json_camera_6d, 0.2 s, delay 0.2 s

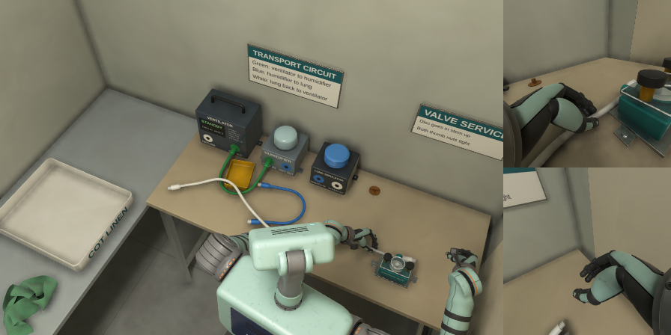R 638 272 1487, -24 -17 96, 97 -7 23, 23, tips 13 22 104, 20 57 106, 5 57 105. L 438 292 1713, 55 75 37, -64 66 -39, 8, tips 13 -29 104, 20 -48 106, 6 -52 105. Base. Camera 1569, -3 -60 -80
{"right": {"position": [0.638, 0.272, 1.487], "rotation": [-0.025, -0.984, -0.177, 0.970, -0.067, 0.234], "gripper": 0.023, "thumb": [0.013, 0.022, 0.104], "index": [0.020, 0.057, 0.106], "middle": [0.005, 0.057, 0.105]}, "left": {"position": [0.438, 0.292, 1.713], "rotation": [0.538, 0.028, -0.843, -0.642, 0.661, -0.388], "gripper": 0.008, "thumb": [0.013, -0.029, 0.104], "index": [0.020, -0.048, 0.106], "middle": [0.006, -0.052, 0.105]}, "base": [0.000, 0.000, 0.000]}

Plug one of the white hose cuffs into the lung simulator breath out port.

{"right": {"position": [0.638, 0.272, 1.487], "rotation": [-0.025, -0.984, -0.177, 0.970, -0.067, 0.234], "gripper": 0.023, "thumb": [0.013, 0.022, 0.105], "index": [0.020, 0.057, 0.106], "middle": [0.005, 0.057, 0.105]}, "left": {"position": [0.438, 0.293, 1.714], "rotation": [0.538, 0.028, -0.842, -0.642, 0.661, -0.388], "gripper": 0.000, "thumb": [0.012, -0.035, 0.105], "index": [0.020, -0.039, 0.105], "middle": [0.006, -0.045, 0.106]}, "base": [0.000, 0.000, 0.000]}
